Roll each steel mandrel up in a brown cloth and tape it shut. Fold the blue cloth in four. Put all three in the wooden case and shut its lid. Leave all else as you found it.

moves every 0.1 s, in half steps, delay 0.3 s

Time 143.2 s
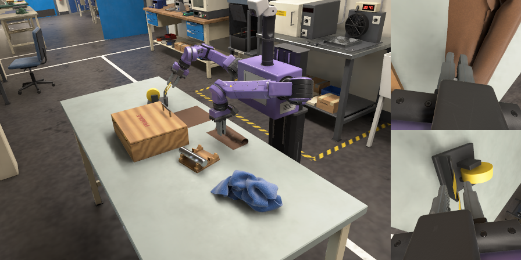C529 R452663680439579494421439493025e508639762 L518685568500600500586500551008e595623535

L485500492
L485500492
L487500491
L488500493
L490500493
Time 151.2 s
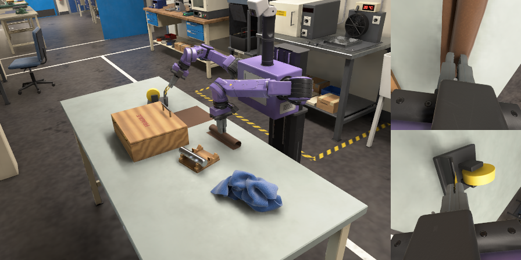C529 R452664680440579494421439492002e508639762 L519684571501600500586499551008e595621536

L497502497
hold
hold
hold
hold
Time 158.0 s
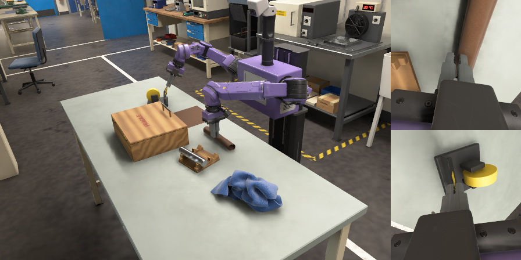C529 R449663679452588495413452492002e505633758 L511684563500600500586500550008e590622536

R491492498502500487500
R491494498501500487500
R491494498501500487500
R489494497501500487500
R489494497501500487500
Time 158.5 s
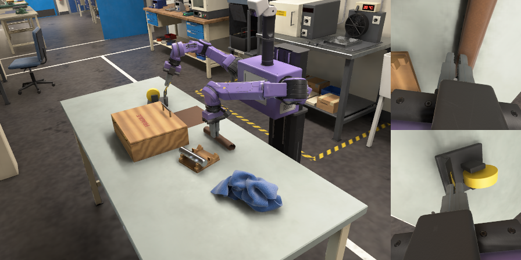C529 R447662679461592497408461491002e504630755 L511684563500600500586500550008e590622536

R489494497501500489500
R489494499502500491500
R489494499500500492500
R489494497500500494500
R489494497
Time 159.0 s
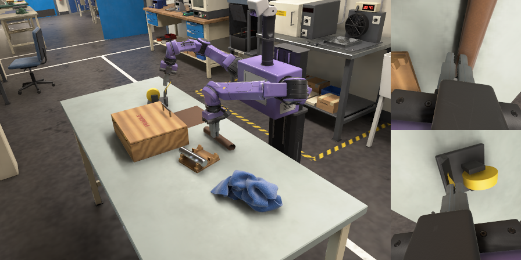C529 R444661679469595497405469491002e502627751 L511684563500600500586500550008e590622536

R489492497501500498500
R489492499
R489490499501500502500
R491488498
R493486498499500504500
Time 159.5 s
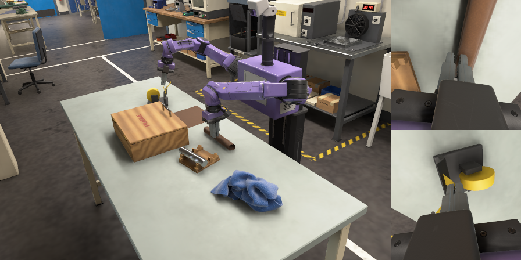C529 R442660679473596498404473491002e501625749 L511684563500600500586500550008e590622536

R495484497498500507500
R498484499498500509500
R500486500499500511500
hold
hold
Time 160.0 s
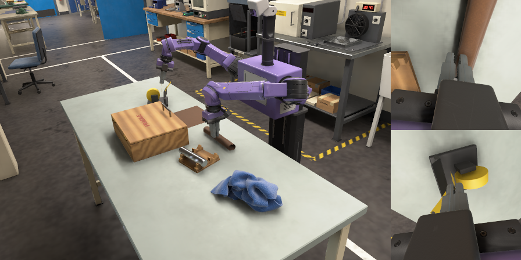C529 R441657679469595497405469491002e501625749 L511684563500600500586500550008e590622536

R498500499
hold
hold
hold
hold
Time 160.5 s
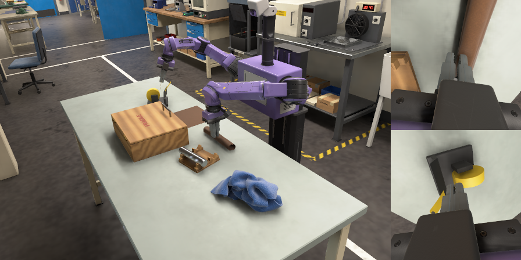C529 R441656679466594496407466491002e502625750 L511684563500600500586500550008e590622536

hold
R498502499
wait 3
R504494499 L500502500
R508486498 L502496499
R514472498 L506490500
R520464496e503490497 L517486501
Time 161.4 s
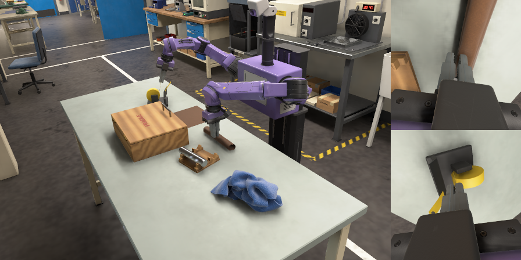C529 R440656679466594497406466491002e502625750 L511684563500600500586500550008e590622537

R526456495e505486495 L534486503
R529456494e505484495 L551494504
R531462491 L560506506
R532472487 L558514506e548518480
R532486482 L539518506e532514487
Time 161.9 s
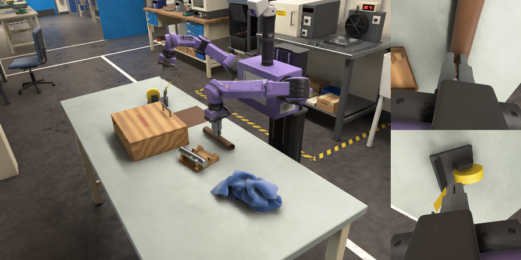C529 R444648678466594496407466491002e503622749 L516682563500600500586500550008e595622535

R534496480500498500500 L517518501e512512492
R536502473501496502500 L502512499
R538504466499494504500 L498508499
R544506458498494507500 L497504497
R549506453498492509500 L497502497
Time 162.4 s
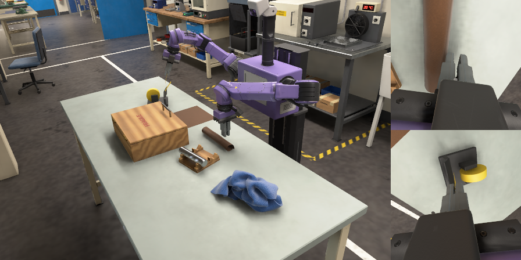C529 R452645674465594496407465490002e504620749 L523685564500600500586500550008e601624533

R552508448497490511500 L495500497
R554510441497488511500 L495498497
R557512436497488511500e496484478 L495498497
R558512434498488513500e494480473 L495498497
R559512431496486514500e495478468 L495500497
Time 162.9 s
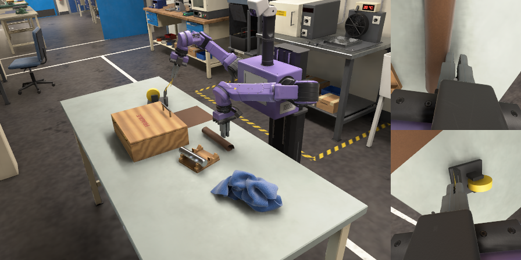C529 R462646664459591493410458485002e505617747 L522686563500600500586500550008e600624533

R559512429496486514500e496474466 L493498496
R558514427496486514500e497472459 L493498496
R558514425496486514500e497470453 L492498494
R556514426496486514500e498468449 L490500495
R554514426496486514500e499468444 L490500495
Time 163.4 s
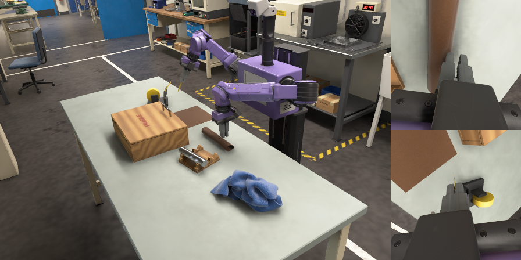C529 R474649649451586487417449478002e504611740 L521685563500600500586500550008e599624533

R551512429496488514500e500470442 L490500493
R547512431496488514500e501472439 L488500493
R543512434495490512500e501474439 L487500491
R540512437495490510500 L487502491
R534512438495492510500 L485502492501498498500
